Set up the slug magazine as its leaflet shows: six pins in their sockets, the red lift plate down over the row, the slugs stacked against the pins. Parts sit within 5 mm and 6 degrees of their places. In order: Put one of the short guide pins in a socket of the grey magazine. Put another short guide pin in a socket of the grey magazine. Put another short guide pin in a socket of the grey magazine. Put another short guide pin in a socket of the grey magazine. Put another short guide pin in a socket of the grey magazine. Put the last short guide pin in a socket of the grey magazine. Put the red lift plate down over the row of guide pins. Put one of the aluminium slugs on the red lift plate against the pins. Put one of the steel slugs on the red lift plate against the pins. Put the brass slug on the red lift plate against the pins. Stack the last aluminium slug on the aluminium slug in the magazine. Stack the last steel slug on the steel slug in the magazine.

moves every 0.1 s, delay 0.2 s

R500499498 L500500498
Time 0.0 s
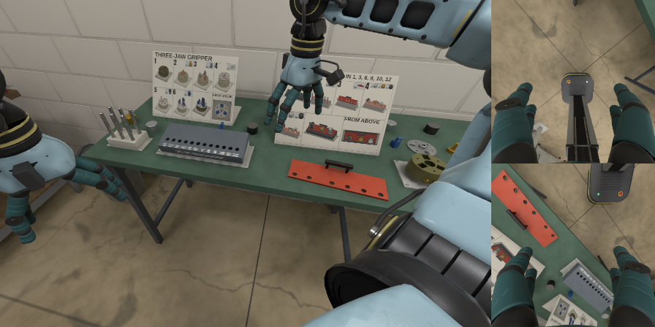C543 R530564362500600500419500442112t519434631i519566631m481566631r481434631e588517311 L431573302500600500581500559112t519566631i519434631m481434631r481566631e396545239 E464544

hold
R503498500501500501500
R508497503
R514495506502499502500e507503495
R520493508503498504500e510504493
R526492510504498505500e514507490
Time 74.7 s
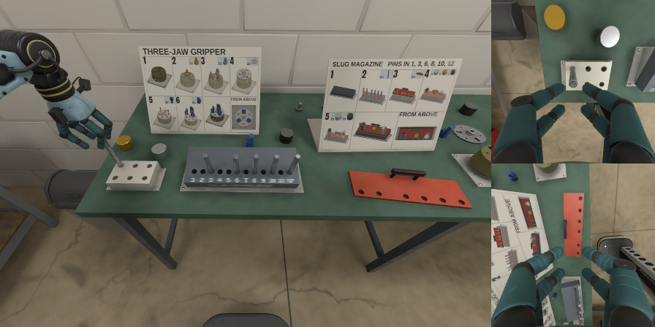C550 R627551334501600509490509401026t519479631i519521631m481521631r481479631e622529260 L402596351501600500600499499024t519520631i519480631m481480631r481520631e387546276 E500550

hold
hold
hold
Li500501500m500501500r500499500
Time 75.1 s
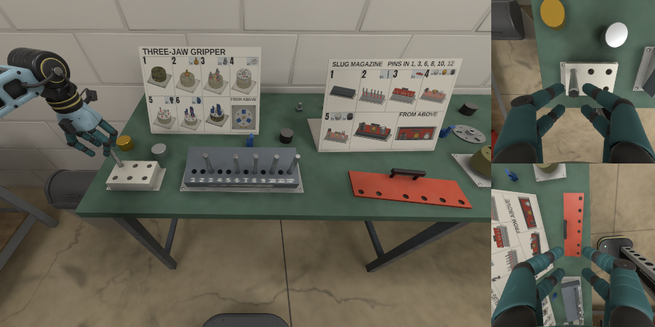C550 R627551334501600508490509401026t519479631i519521631m481521631r481479631e622529260 L402602352500600500600500499024t519521631i519480631m481480631r481520631e387548276 E500550

L501500499t500496500i500504500m500504500r500495500
L501500500
Li500504500m500504500r500495500
L500499500t500496500i500504500m500504500r500495500
Li500504500m500504500r500495500
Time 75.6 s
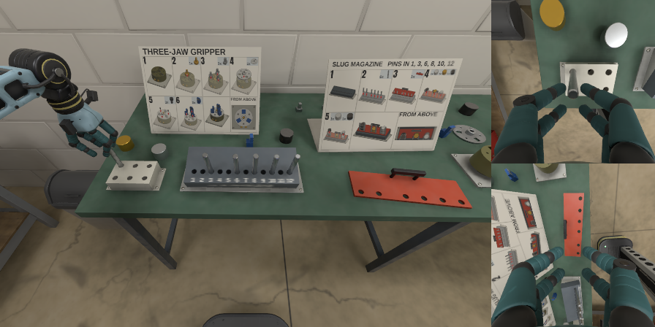C550 R627551334501600508490509401026t519479631i519521631m481521631r481479631e622529260 L403603352500600501600500499018t519517631i519483631m481483631r481516631e387549276 E500550

Lt500496500i500504500m500504500r500495500
Lt500496500i500505500m500504500r500495500
Lt500501500i500499500m500504500r500495500
Li500499500m500504500r500495500
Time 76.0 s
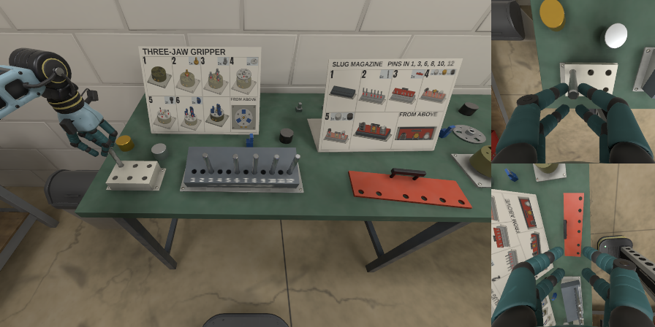C550 R627551334501600508490509401026t519479631i519521631m481521631r481479631e622529260 L403603352500600500600500499012t519514631i519486631m481487631r481511631e387548276 E500550

Lm500504500r500495500
Lm500504500r500497500
Lm500505500
Lt500496499i500508497m500506497r500493497
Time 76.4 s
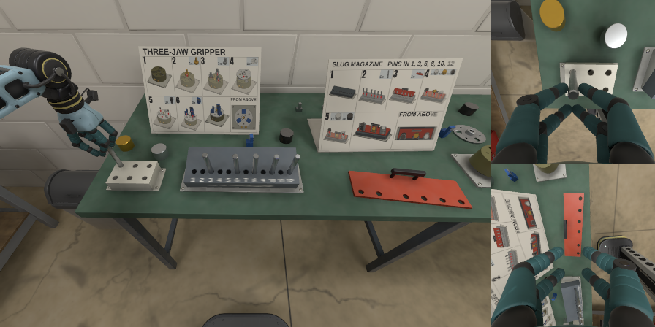C550 R627551334501600508490509401026t519479631i519521631m481521631r481479631e622529260 L403603352500600500600500499014t519515631i519485631m481491631r481506631e387548276 E500550

Lt500488496i500519492m500517491r500482490
Lt500498501i500501500m500503500r500498500
Lt500495498i500510496m500512495r500489495
Lt500487494i500521490m500522488r500478487
Lt500482490i500529483m500529480r500470480
Lr500471480
Lt500483491i500529483m500529481r500471480
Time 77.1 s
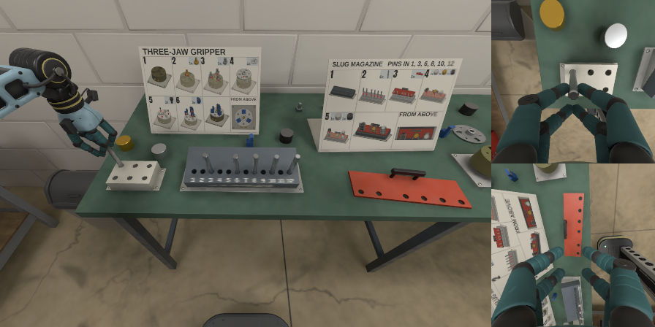C550 R627551334501600508490509401026t519479631i519521631m481521631r481479631e622529260 L403603352500600500600500499008t519512630i519488631m481494631r481505631e387548276 E500550

L500494498i500528484
L500484498
L500473499
L500464499
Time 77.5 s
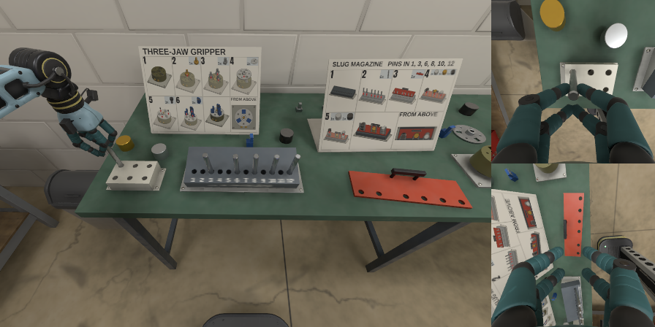C550 R627551334501600508490509401026t519479631i519521631m481521631r481479631e622529260 L403602352500600500600500499007t519512630i519489630m481495631r481504631e387548276 E500550

L507461496501500500500
L520462492503500500500
L535471486505500500500e497489494
L549482482507500500500
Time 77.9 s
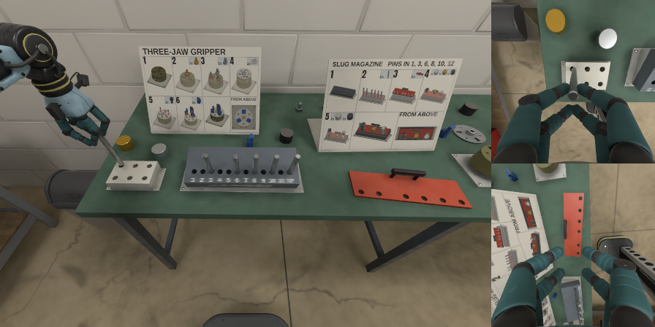C550 R627551334501600508490509401026t519479631i519521631m481521631r481479631e622529260 L404591351500600501600500499007t519512630i519489630m481495631r481504631e387546276 E500550

L557491478508500500500
L561496477509500499500
L562497477510500499500
L562498477510500499500
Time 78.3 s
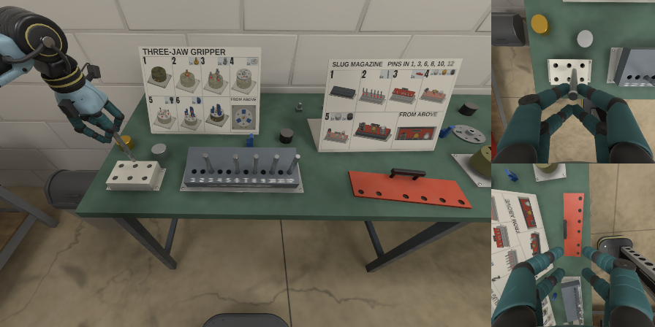C550 R627551334501600508490508401026t519479631i519521631m481521631r481479631e622529260 L420585346499600510600501499007t519512630i519489630m481495631r481504631e386543274 E500550

L562498476509500499500
L562498476509500498500e510495513
L560500477509500498500e513494516
L557503479509500498500e517493519
